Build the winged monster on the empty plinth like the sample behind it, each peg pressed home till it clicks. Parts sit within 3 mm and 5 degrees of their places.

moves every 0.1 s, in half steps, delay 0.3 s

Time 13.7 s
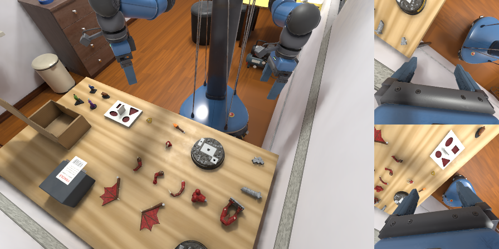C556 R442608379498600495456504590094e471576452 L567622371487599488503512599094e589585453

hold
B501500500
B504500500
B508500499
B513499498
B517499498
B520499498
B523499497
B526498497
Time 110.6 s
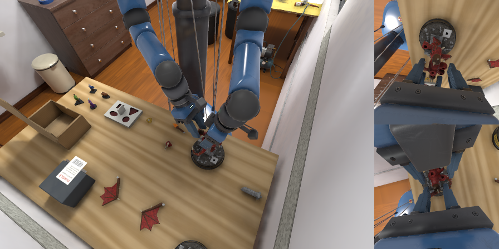C556 R505637335539587470446496416033e449583425 L511639329471594517450500413058e547577397

R460490533491468518500 L529454510483468496500
R452504540489458525500 L539460522479458497500
R451512541489452527500 L544476531475452495500
R451520538489450527500 L548500536475450495500
R451524538488452526500 L545522533475454495500
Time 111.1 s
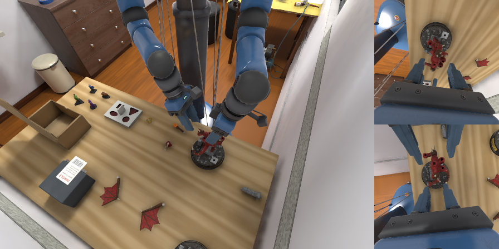C556 R498632340536589472459489410037e446584430 L516628329472596505463494407058e549579404

R451526538488452526500 L539534528476458496500
R451524535489452527500 L531534521479464497500
R451524535489452527500 L525530518483470496500
R450526536489452527500 L519524513487476497500
R451524535489452527500 L512518508492484499500
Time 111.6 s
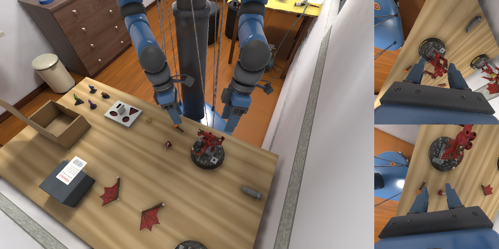C556 R484638351525594476508473404043e443583441 L528629338481594472504472404058e555584432

R451522535489450527500 L507510505496490498500
R451524535488450526500
R453524534488452526500 L500500500
R453524534487452529500
R453522534489452527500
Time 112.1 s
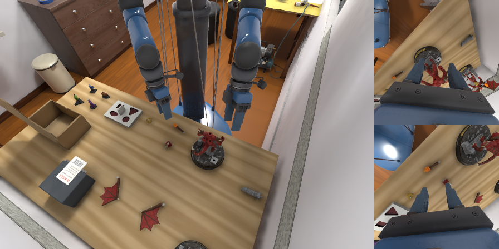C556 R469645362510596473561473426043e439579455 L533635341490591459523462410058e557583443

R451524535488452526500
R454522533488454526500
R459522529489458525500
R465520524491462520500
R471518519493470516500
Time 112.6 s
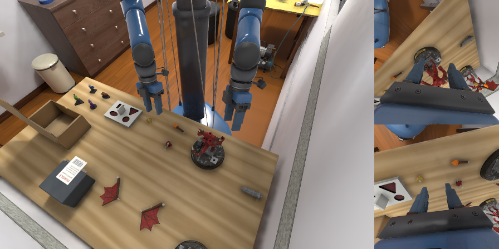C556 R457651370502594466590484460043e438575466 L533635341490591459523462410058e557583443

R478518511495480512500
R487518503498488507500
R493514501500496503500
hold
hold
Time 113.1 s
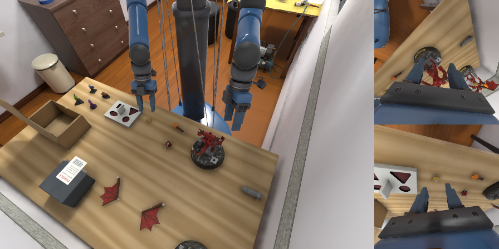C556 R448657376497591458600499491043e442572474 L533635341490591459523462410058e557583443

hold
hold
hold
R501516486500498500500
R504534473500496500500
R503540472
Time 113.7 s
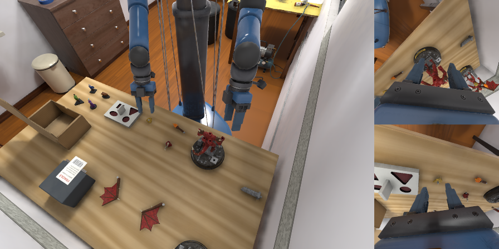C556 R447658376497591458600500493043e443572473 L533635341490591459523462410058e557583443

R501538476
R500528484
R499516493
hold
hold
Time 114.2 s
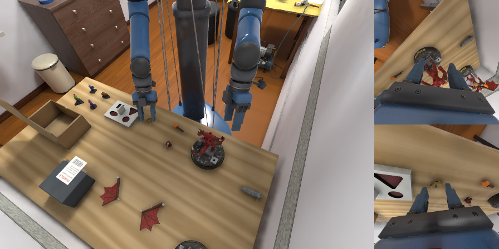C556 R448667370498591458600500495043e444576466 L533635341490591459523462410058e557583443

R501500502500500500460
R500500500500500500460
R500500500500500500460
hold
R500500500500500500465
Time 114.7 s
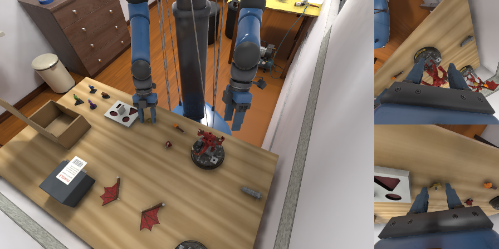C556 R448669370498591458600500495043e444576464 L533635341490591459523462410058e557583443

hold
hold
hold
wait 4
R502482499 L490496503501498507480
R506464498502500496500 L479492509504494517500
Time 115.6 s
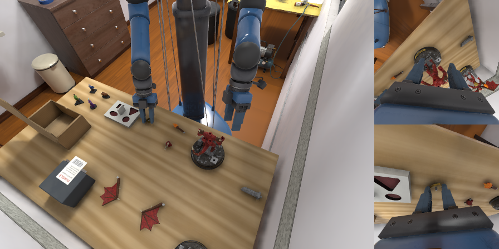C556 R448669370498591458600500495027e445576464 L533635341490591459523462410058e557583443

R515460493504498483500 L467488517508490525500
R527462485507496468500 L457486520510486531500
R539460478511496457500 L448482522511484538500
R549458475515494452500 L444478523512484542500
R552458472515492449500 L441476526513482544500
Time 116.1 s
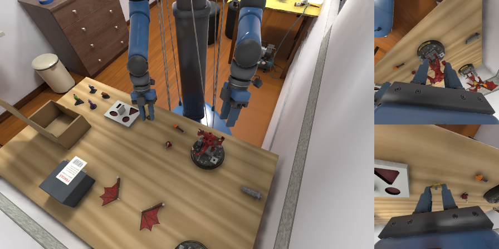C556 R450662369506591460600491495027e446576466 L527633343480590462533469411038e558583443

R552458472515494446500 L439476524514482545500
R552458472515494446500 L439476524513482547500
R552458472515494449500 L442476524511482545500
R551458471515494449500 L444478520510484541500
R550458472516494448500 L449484516509486536500
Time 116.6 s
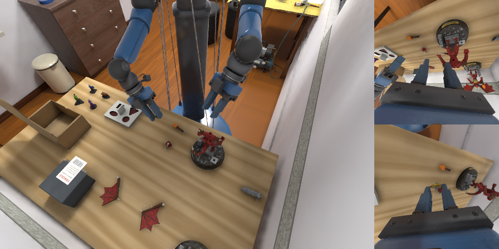C556 R463651362549583473585448496027e453580454 L511627350451580466554498416038e558582447

R550456472516494448500 L455490511509490529500
R548454470515494449500 L464494507505492522500
R542456473513494453500 L472502500503496513500
R538460477512494459500 L480508498
R530468480510496465500 L490506498
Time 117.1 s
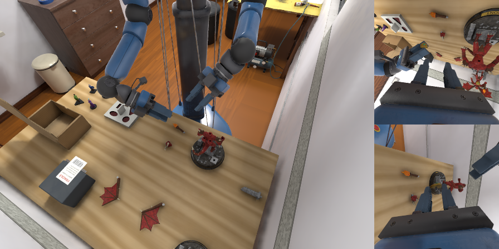C556 R477639354584552486551415490027e449583437 L497623354431563464562525425038e561581452

R524474485507498471500
R517480489505498481500
R512486493503498487500 L500498500
R506494498502500493500
hold
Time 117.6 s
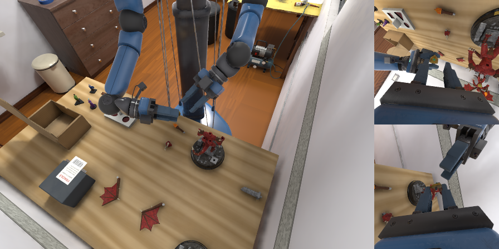C556 R486629348597522494520404483027e446583423 L494624354429561464562528426038e561581450

hold
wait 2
L488508495499498498500
L477516491497498497500
L473518489
L475518489499500498500
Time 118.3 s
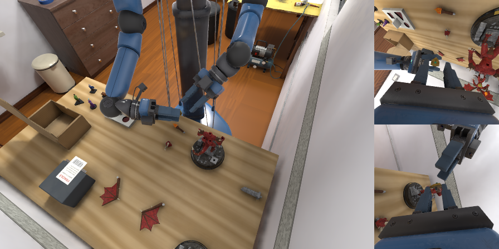C556 R487628347598518494516403482027e445583421 L494624354429561464562527426038e561581450

L484514490
L492508496
L497504500
hold
hold
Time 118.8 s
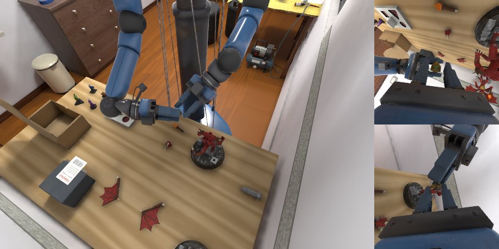C556 R487628347598518494516403482027e445583421 L488628351431562462563525426038e561582445

L500498500500500500462
hold
hold
hold
hold
hold
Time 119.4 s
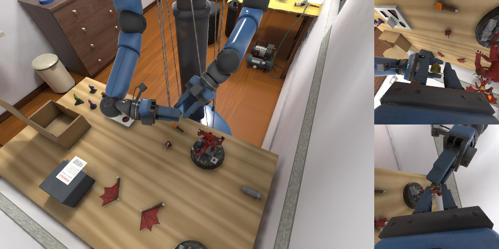C556 R487628347598518494516403482027e445583421 L487629351431562462563525426038e561582445

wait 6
R500500500500500500518
hold
hold
hold
hold
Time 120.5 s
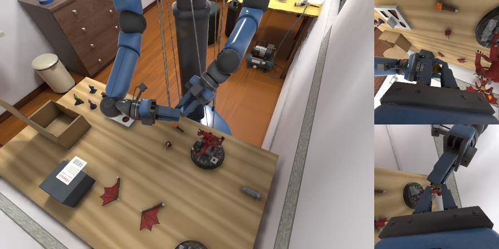C556 R487628347598518494516403482027e445583421 L487629351431562463563525426024e561582445

R500498500
R490496500
R476496502
R464492501 L510504497499496498500
R460486502501500502500 L529510491495490494500
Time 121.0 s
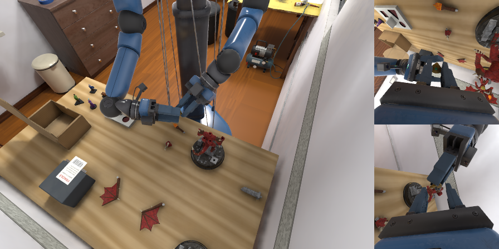C556 R487628347598518494516403482045e445583421 L487629351431562462563525426024e561582445

R467472498502500512509 L551516486494482489500
R482454497505504527500 L571522483491476486500
R501438492508508540500 L585528477487472485500
R518428485511508548500 L593530475485470482500
R538434474511508551500 L586526473486472483500
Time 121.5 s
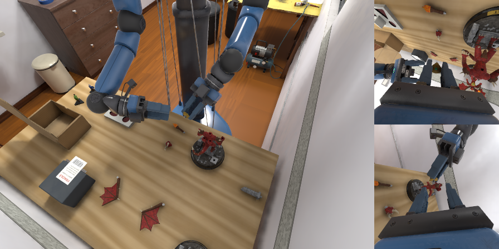C556 R478623347597524494523405481045e445583422 L495632348438564454571519432024e562582448

R558456460511510551500 L569524471490476488500
R569478451511510551500 L543518470495484491500
R572496449512508552500 L514508470498494494500
R572510449512510552500 L501502479499498498500
R573520450509510552500 L498500491
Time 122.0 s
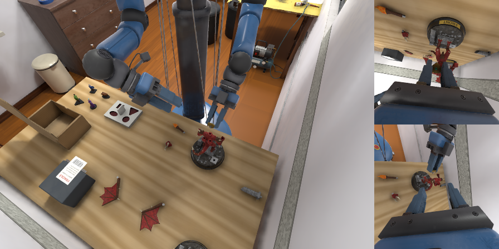C556 R488608340574566491561427469054e447584425 L517639342460564435586502450024e561580454

R565536459509510552500
R550558469509510552500
R531576477511508551500
R513580487510508546500
R502576493507506536500
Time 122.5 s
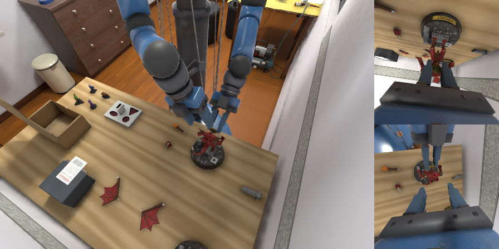C556 R506615327532594495584469456054e456580404 L517639338463564433587500451024e560581451

R497566497502502519500
R498550501501502507500
R498536501
R498520501500500500460
R498508501499500498460
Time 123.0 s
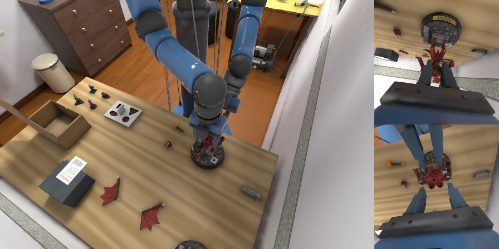C556 R509635324500600501587500451054e468574393 L517639338462564433587500451024e560581451

R500500500499500498460
R500500500 L500500500
R500500500500500500460
hold
hold
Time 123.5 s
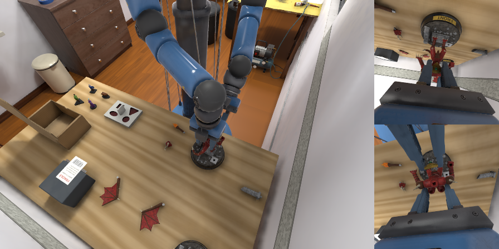C556 R509638324500600500587500450038e468573393 L517639338462564433587500451024e560581451

hold
L498500494500504500500
L495500488498508501500
L494500489
L495500494
L496500495
L498498494
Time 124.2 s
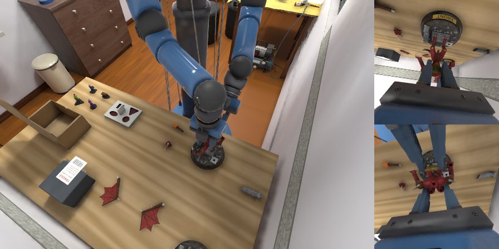C556 R510638324500600500587500450037e468573393 L517639337460564434586501449024e560581450

hold
L497500497
hold
hold
L499500498
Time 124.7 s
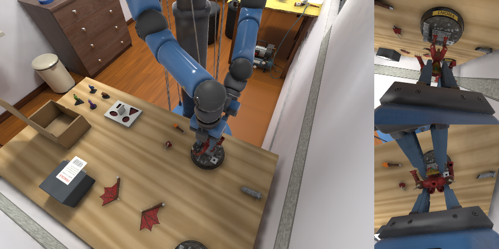C556 R509638324500600500587500450037e468573393 L516639335460564434585501448024e559582448

R501500502 L498500494
R501500504 L495500491
R504500507 L494500489498500501500
R506502511 L491500486
R507502512 L492498484
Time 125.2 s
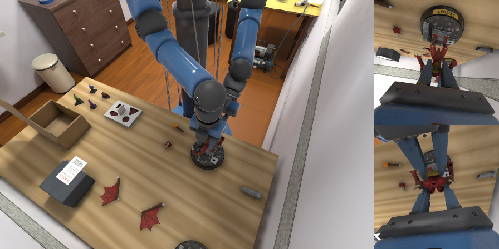C556 R509638324500600500587500450037e468573393 L515639334460564434585501448024e559582448

L492500484498500501500
L492500484
hold
hold
R508502516 L490500482
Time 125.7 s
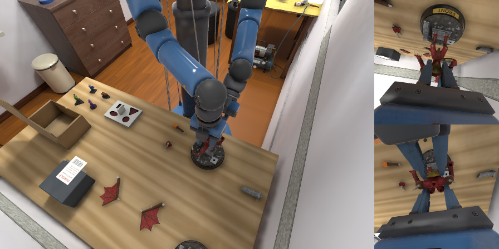C556 R509638324499600498587500450037e468574393 L515639334459563434585501448024e559582447

L489500480
R510502518 L489500480
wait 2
R511502520 L488500479
L488500476
hold
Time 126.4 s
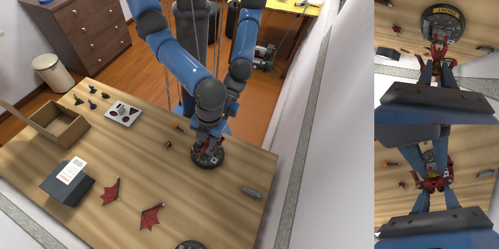C556 R509638324499600497587500450037e468574394 L515639334459563434586501448024e559582447

R512502521
hold
hold
R512504521 L487500475496500501500
R513504523 L485500473
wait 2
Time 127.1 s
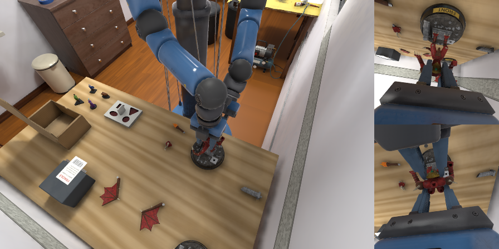C556 R510638324499600497586499450037e468574394 L515639334459563434585501448024e559582447

R511504520
hold
hold
R512504521 L484500472
R513504523
L483500470
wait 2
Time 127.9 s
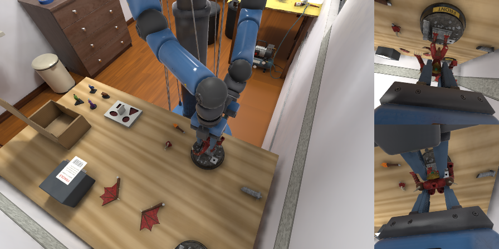C556 R510638325499600497586499450037e468574394 L515639334459563433586501448024e559582447

R506502511504498499500 L493500485
R501500502500500500500 L499500496500500500500
R500500500 L500500500
hold
hold
L500500500500500500518
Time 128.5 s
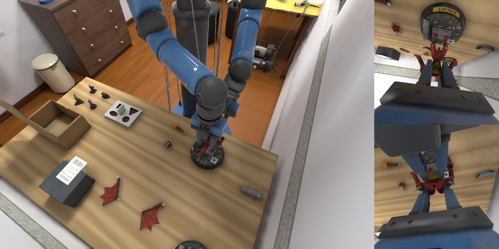C556 R510638325499600496586499450037e468574395 L515639334459563433586501448024e559582448

hold
hold
hold
hold
hold
L504494505
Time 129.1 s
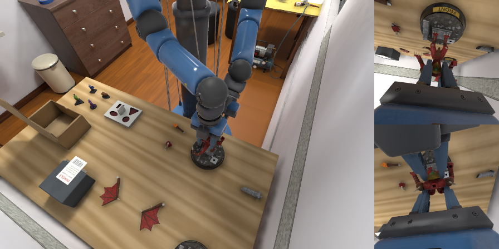C556 R510638325499600496586500450037e468574395 L515639334459562433586501448030e559582448

L510484515
L513480525504498505500
L511482529507498515500
L508492525512498527460
L501506520515498537460
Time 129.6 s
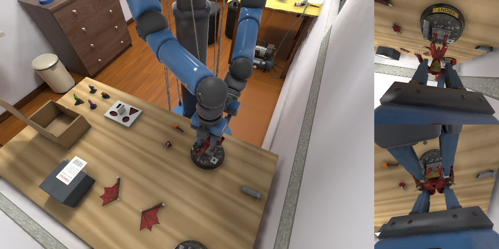C556 R510638325498600497586500450037e468574395 L516638335459563433586501448042e559582449

L496514514516498541460
L494516508516496538462
L491516502514498533500
L490514498512498527500
L491508492507498518500
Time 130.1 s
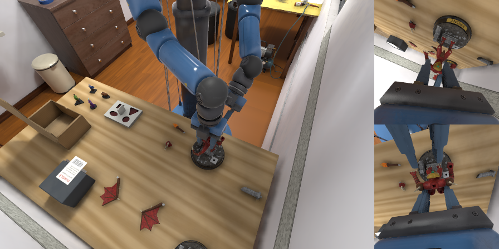C556 R510638325498600496586500450037e468574395 L517637342445557439583529452024e557581454

L490504488504500507500
L491502489
L495500494
hold
hold
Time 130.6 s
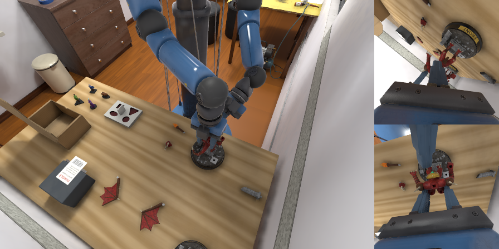C556 R510638325498600497586500450037e468574395 L515640340434550443575550457000e555582448

hold
hold
L499502496
L496502493
L495500491
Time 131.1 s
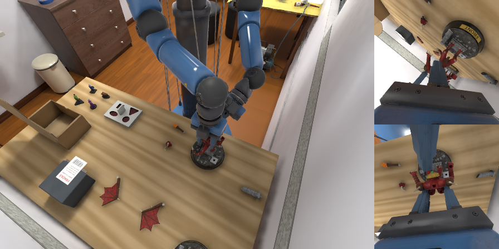C556 R510638325498600496586500450037e468574395 L514640339435550443575550457000e555582447

L495500491
R503500503 L495498491
R504500507 L495496488
R505500509 L496496485498500501500
R506502511 L496494483
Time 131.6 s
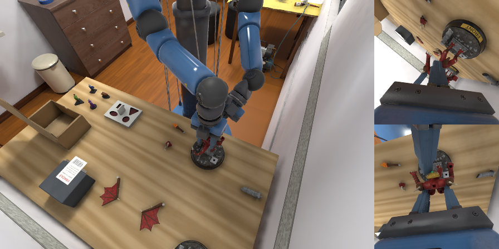C556 R510638325498600496586500450037e468574395 L513641338434550444575550457000e555582446

R505502512 L499492483
hold
hold
hold
R501504514 L499490486
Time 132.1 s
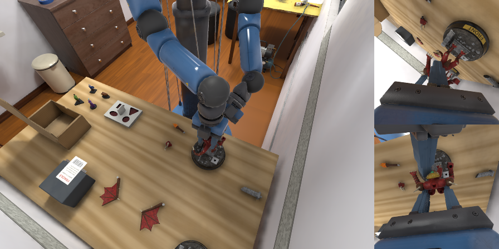C556 R511638325498600495586499449037e469574395 L512642337434551445575551457000e555583444

R503504516 L497490484
hold
L500488484
hold
hold
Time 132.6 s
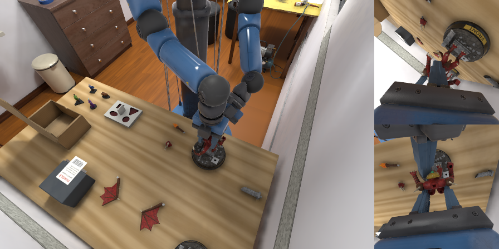C556 R511638325498600495586499449037e469574395 L512642337434551445575551457000e555583444

R501504517 L499488483
R502506519 L498488481
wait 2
R502506519 L499486480
R502506522 L498486478
L496486477
L498486478
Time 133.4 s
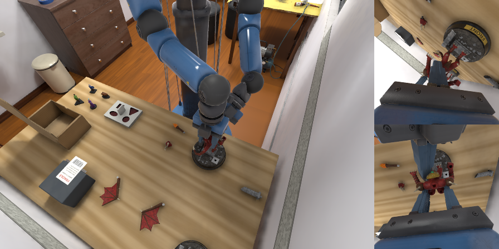C556 R511638325498600494586499449037e469575396 L512642337434551445575551457000e555583443

hold
hold
R502508522 L496486477494498502500
R504508523 L495486475
hold
R504508523
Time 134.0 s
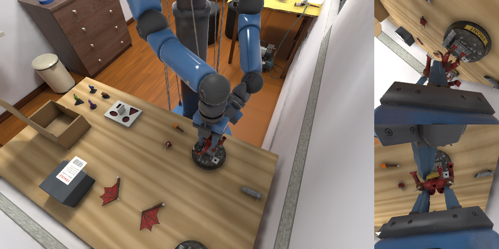C556 R511638325498600494586498449037e468575396 L511642337434551445575551457000e555583443

hold
hold
R502504512503498500500 L500492487497500500500
R500500503500500500500 L500498497500500500500
R498500501 L500500500
R498498501
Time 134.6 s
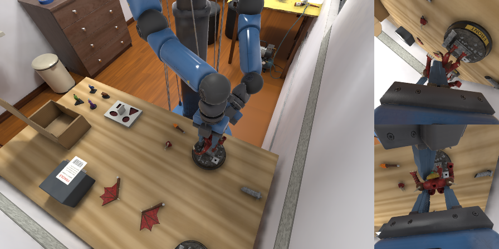C556 R511638326498600493586498449037e468575396 L511642336433551445574551457000e555583443

hold
hold
R500498500
R500498500500500500510
R500498500500500500509
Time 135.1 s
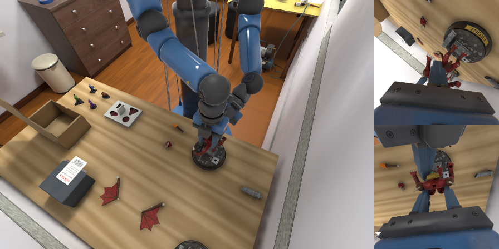C556 R511638325498600494586498449037e469575396 L511642336433551446574551457000e555583443

hold
hold
R501496504 L503498503
R499482506 L512490511
R495464504500498500475 L522482521
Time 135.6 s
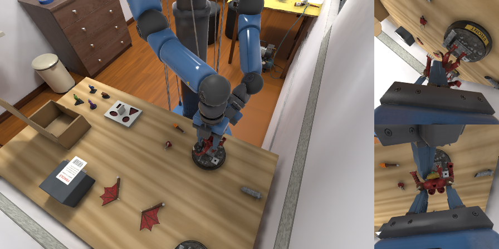C556 R511638325498600494586499449045e469574395 L511642336433551445574551457000e555583443

R479454497499486498500 L534470526503496495500
R454456489497474500500 L540462529508492488500
R430468478497464500500 L539456522516486479500
R413480471498456501500 L537450511523480471500
R407490466498454501500 L538446499526476466500
